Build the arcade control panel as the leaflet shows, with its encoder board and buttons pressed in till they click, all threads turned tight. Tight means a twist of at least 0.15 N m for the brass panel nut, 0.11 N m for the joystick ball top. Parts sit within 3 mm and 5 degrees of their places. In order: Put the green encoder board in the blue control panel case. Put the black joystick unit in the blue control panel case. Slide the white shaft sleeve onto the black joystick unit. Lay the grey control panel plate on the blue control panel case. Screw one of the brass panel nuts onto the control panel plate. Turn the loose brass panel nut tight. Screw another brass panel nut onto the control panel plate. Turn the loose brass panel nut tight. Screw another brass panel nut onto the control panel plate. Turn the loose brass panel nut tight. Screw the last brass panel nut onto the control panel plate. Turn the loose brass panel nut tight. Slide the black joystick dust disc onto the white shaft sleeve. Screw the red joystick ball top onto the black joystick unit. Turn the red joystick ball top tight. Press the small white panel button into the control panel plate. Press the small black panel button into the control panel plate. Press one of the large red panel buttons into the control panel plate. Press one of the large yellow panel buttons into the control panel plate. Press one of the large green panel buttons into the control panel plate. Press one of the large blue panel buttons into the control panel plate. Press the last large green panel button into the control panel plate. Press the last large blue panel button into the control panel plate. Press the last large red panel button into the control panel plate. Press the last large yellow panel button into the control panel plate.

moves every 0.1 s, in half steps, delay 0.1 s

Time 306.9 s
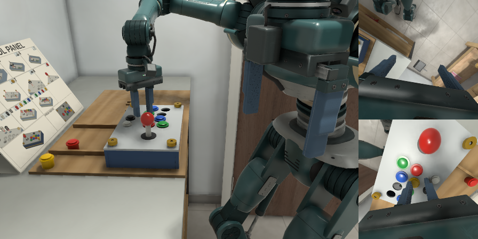C525 R469578426501600500417501444034e484505497 L530538327500600501532501405110e588509286

R390504467501546503500e481502441
R392510468501546503500e480514434
R392518466500546500500e482522428
R392526466500546500500
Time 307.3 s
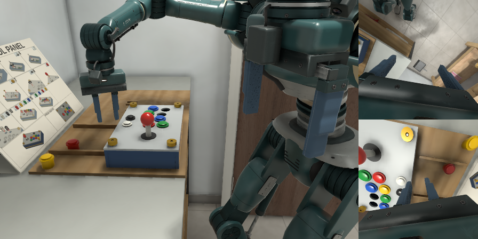C525 R445580419501600501403501476034e480507483 L530538327500600501532501405110e588509286

R398530468501544503500
R419524476501534503500
R442518482499524502500
R468510492499512502500
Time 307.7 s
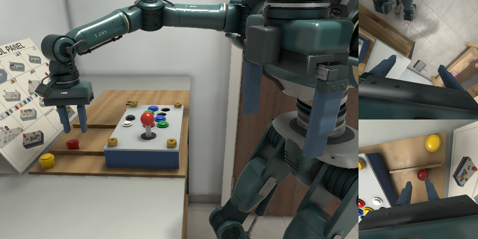C525 R428585414501600501400501502034e479514466 L530538327500600501532501405110e588509286

R490504498
hold
R500500500499500502500
hold
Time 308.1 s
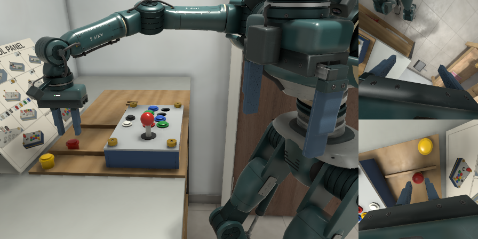C525 R426585414500600501400500503034e479515465 L530538327500600501532501405110e588509286

hold
R502512501
R502524501502500501500
R502530501
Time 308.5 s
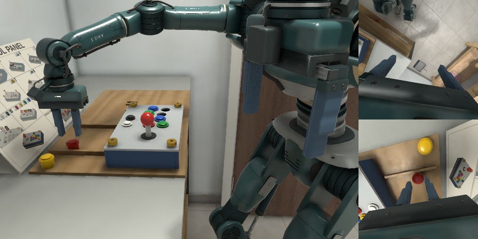C525 R427588414499600501400499503034e479516465 L530538327500600501532501405110e588509286

R500528500
R499516502
R500506500
hold
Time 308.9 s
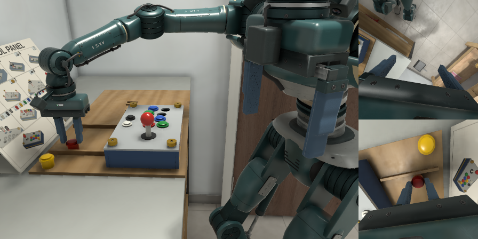C525 R427592414499600502400499503034e479518465 L530538327500600501532501405110e588509286

R500500500500500500466
R500500500
hold
hold
hold
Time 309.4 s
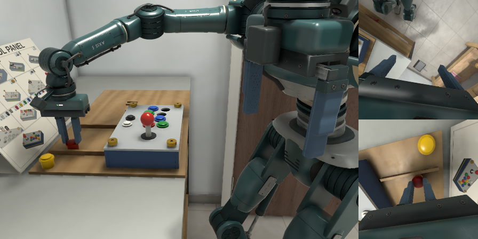C525 R427592414499600502400499503023e479518465 L530538327500600501532501405110e588509286

hold
R500484500
R504468502500502500500
R525452512500510500500
R553444524500520500500
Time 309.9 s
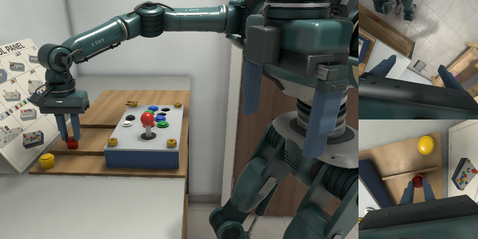C525 R427587414499600502400499505023e479514468 L530538327500600501532501405110e588509286

R572446535500528500500
R584454538501532498500e515448582
R587458540501534498500
R591462542501534498500
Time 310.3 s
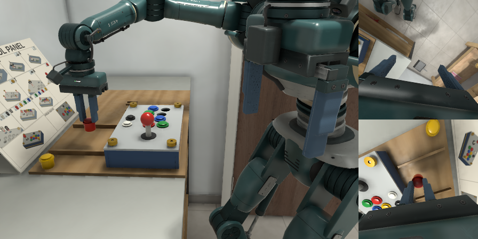C525 R443576421499600501403498525024e481503486 L530538327500600501532501405110e588509286

R593474543501534498500
R594484543501536498500
R596492544501536498500
R596494544501536498500e531484558
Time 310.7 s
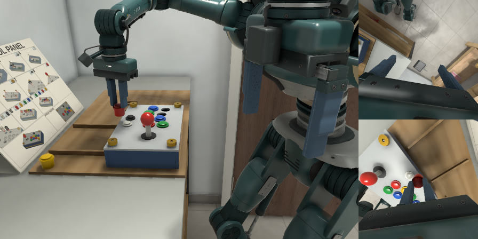C525 R463571430499600501413498549024e487499501 L530538327500600501532501405110e588509286

R594496543501536498500
R589498541501534498500
R569510532501526498500
R544522520501518498500
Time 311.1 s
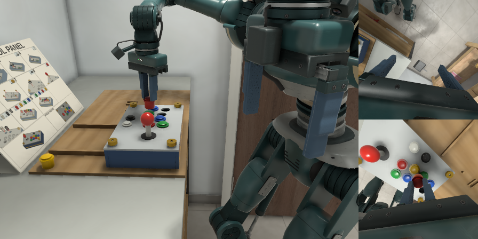C525 R482570439500600501428499569024e493498512 L530538327500600501532501405110e588509286

R520526509
R505522503
R500512500
hold
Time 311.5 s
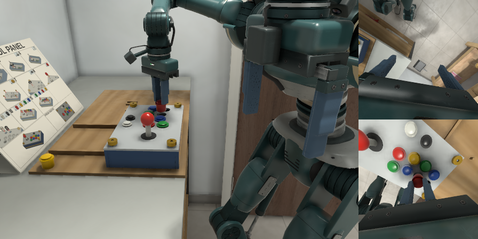C525 R486575441500600501432499573024e493500512 L530538327500600501532501405110e588509286

hold
R500504500
R500512500
R500522500
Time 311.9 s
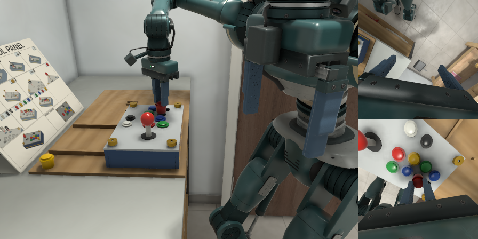C525 R486576441500600501432499573024e493500512 L530538327500600501532501405110e588509286

R500524500
R500516500
R500506500
hold
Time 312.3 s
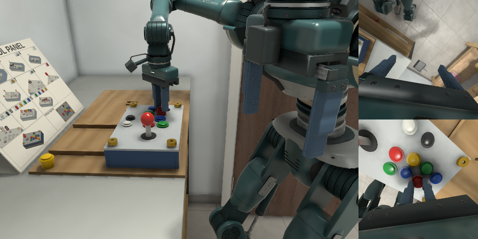C525 R486580441500600501432499573024e492502512 L530538327500600501532501405110e588509286

hold
R500508500
R500518500e496502494
R500524500e495504496
R500522500e495508496
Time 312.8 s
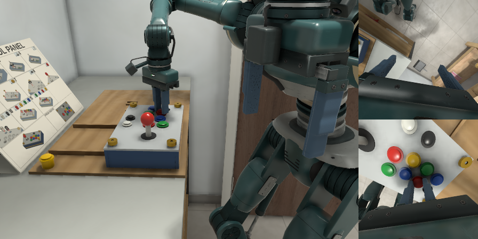C525 R486582441500600501432499573024e491502511 L530538327500600501532501405110e588509286

R500526500e496508500
R500534500
R500534500
R500532500499502497500
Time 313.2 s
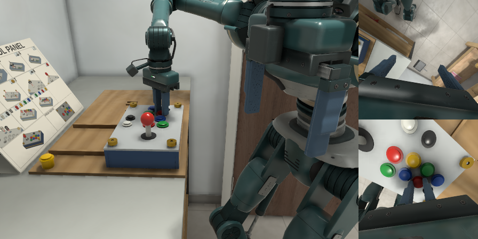C525 R486583441499600501432499573024e491502511 L531538327499600501532501405110e588509286

R500524500
R500514500
R500504500
R500496500
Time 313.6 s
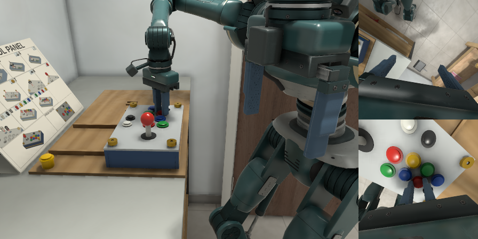C525 R486583441500600501432499573024e491502511 L530538327500600501532501405110e588509286

R500494500
hold
hold
hold
R500494500500500500510
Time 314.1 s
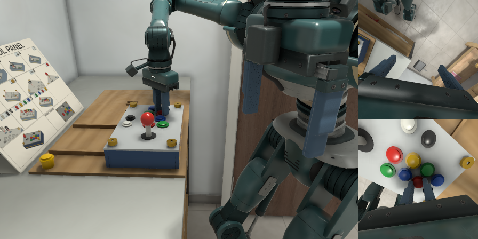C525 R486583441500600501432499573024e491502511 L530538327500600501532501405110e588509286

R500494500500500500506
hold
hold
hold
hold
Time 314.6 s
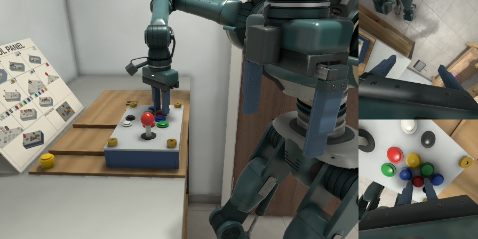C525 R486582441500600501432499573030e492502511 L530538327500600501532501405110e588509286

hold
R500484500
R500464500
R500440500
R500424500e516468512
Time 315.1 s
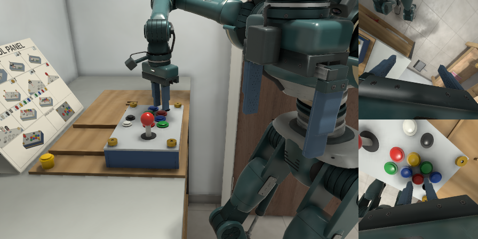C525 R486574441500600501432499573030e493500513 L530538327500600501532501405110e588509286

R500432500e515470507
R500454500e509480504
R500478500
hold
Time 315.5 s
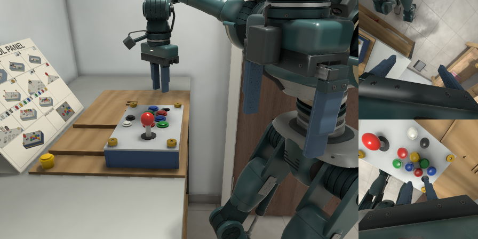C525 R486564441500600501432499574030e496495514 L530538327500600501532501405110e588509286

hold
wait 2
B501503503
B503509510
B506517521
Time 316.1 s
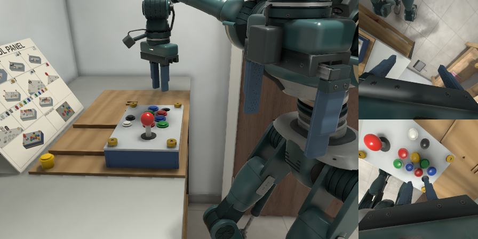C525 R486564438500600501431500573030e494495511 L531538325500600500533500406110e590509284

R500500496 B508524529
B509528533
B509527532
B508521526
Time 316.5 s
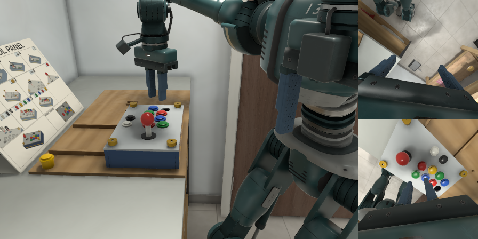C525 R485564416500600501425499566030e487495490 L541538308499600501542501409110e603509274

B505513517
hold
hold
hold
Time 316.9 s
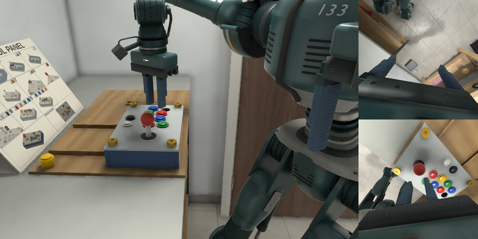C525 R485564410500600501423499564030e484495484 L544538303499600501544501410110e607509271

hold
hold
hold
hold
R484500497500500500503
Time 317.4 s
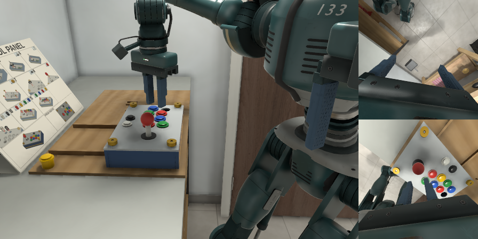C525 R485564410500600501423499564030e484495484 L544538303500600501544501410110e607509271

R462500491500502500500
R437500484500504500500
R415502479500504500500
R407514477500504500500
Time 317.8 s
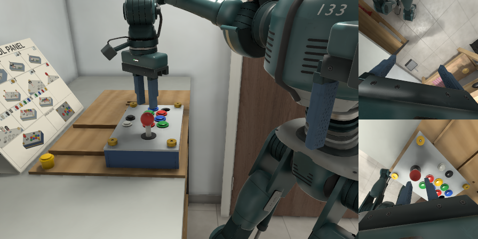C525 R475564408500600501424499565033e482496480 L544538303499600501544501410110e607509271

R406528479500506500500e482510463
R406534479499506502500e481512456
R407536477499504502500e480518453
R409538478499504502500e480522449
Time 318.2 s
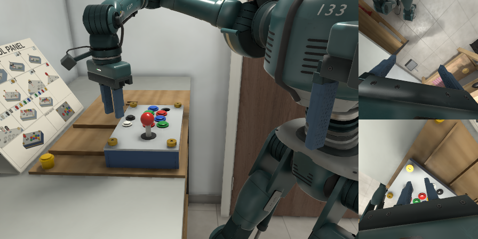C525 R455570403500600501427499568033e478499471 L544538303499600501544501410110e607509271

R407538477499506502500
R407538477499506502500
R409538478499504502500
R409538478499504502500
